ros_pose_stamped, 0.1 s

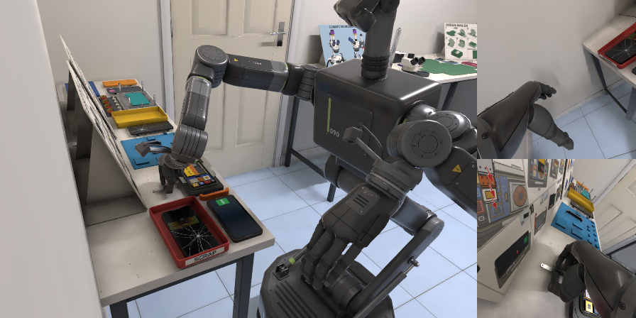R 565 -198 801, 14 -2 -99, -13 -99 0, 6, tips 18 32 106, 18 62 108, 6 43 74, -10 40 66, -22 40 59. L 453 302 939, 0 0 -100, -100 0 0, 96, tips 15 12 123, 21 -106 124, 4 -106 125, -13 -107 122, -28 -104 102. Base. Camera 815 553 1341, -47 -73 -49, -85 52 6
right_pose: {position: {x: 0.5647, y: -0.1983, z: 0.8015}, orientation: {x: 0.995, y: -0.066, z: 0.069, w: 0.007}}
right_gripper: {position: 0.0056}
right_thumb: {thumb_x: 0.0177, thumb_y: 0.0322, thumb_z: 0.1063}
right_index: {index_x: 0.0181, index_y: 0.0622, index_z: 0.1082}
right_middle: {middle_x: 0.0060, middle_y: 0.0435, middle_z: 0.0738}
right_ring: {ring_x: -0.0095, ring_y: 0.0404, ring_z: 0.0656}
right_little: {little_x: -0.0215, little_y: 0.0396, little_z: 0.0591}
left_pose: {position: {x: 0.4533, y: 0.3021, z: 0.9386}, orientation: {x: 0.707, y: -0.707, z: 0.000, w: 0.001}}
left_gripper: {position: 0.0960}
left_thumb: {thumb_x: 0.0150, thumb_y: 0.0120, thumb_z: 0.1231}
left_index: {index_x: 0.0211, index_y: -0.1057, index_z: 0.1242}
left_middle: {middle_x: 0.0040, middle_y: -0.1062, middle_z: 0.1253}
left_ring: {ring_x: -0.0126, ring_y: -0.1069, ring_z: 0.1215}
left_little: {little_x: -0.0282, little_y: -0.1044, little_z: 0.1022}
base: {forward: 0.0000, left: 0.0000, turn_left: 0.000}

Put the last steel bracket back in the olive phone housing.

right_pose: {position: {x: 0.5641, y: -0.1979, z: 0.7986}, orientation: {x: 0.995, y: -0.066, z: 0.069, w: 0.008}}
right_gripper: {position: 0.0059}
right_thumb: {thumb_x: 0.0177, thumb_y: 0.0314, thumb_z: 0.1059}
right_index: {index_x: 0.0180, index_y: 0.0621, index_z: 0.1081}
right_middle: {middle_x: 0.0060, middle_y: 0.0436, middle_z: 0.0738}
right_ring: {ring_x: -0.0095, ring_y: 0.0404, ring_z: 0.0652}
right_little: {little_x: -0.0212, little_y: 0.0396, little_z: 0.0586}
left_pose: {position: {x: 0.4532, y: 0.3020, z: 0.9387}, orientation: {x: 0.707, y: -0.707, z: -0.001, w: 0.000}}
base: {forward: 0.0000, left: -0.0001, turn_left: 0.000}
